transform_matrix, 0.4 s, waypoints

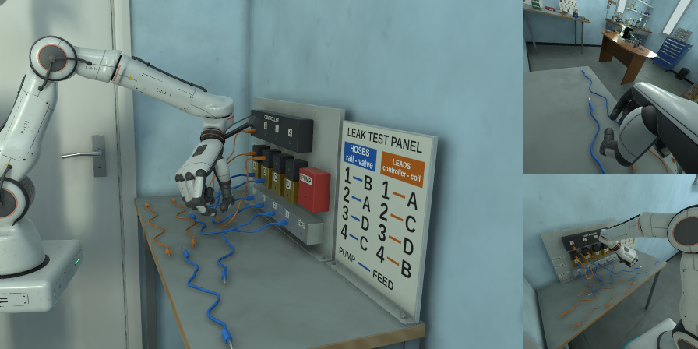R 577 -68 105, 25 -19 -95, -62 -78 -1, 9, tips 25 44 155, 25 89 156, 9 61 106, -14 57 94, -30 55 85. Base. Camera 544 -1131 436, 12 97 -21, 99 -12 2
matrix: 0.739 -0.623 0.254 0.577 -0.594 -0.782 -0.190 -0.068 0.317 -0.011 -0.948 0.105; gripper: 0.009; thumb: 0.025 0.044 0.155; index: 0.025 0.089 0.156; middle: 0.009 0.061 0.106; ring: -0.014 0.057 0.094; little: -0.030 0.055 0.085
base: 0.000 0.000 0.000

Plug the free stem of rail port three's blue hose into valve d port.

matrix: 0.365 -0.926 0.096 0.586 -0.896 -0.377 -0.235 -0.148 0.254 -0.001 -0.967 0.102; index: 0.025 0.089 0.157
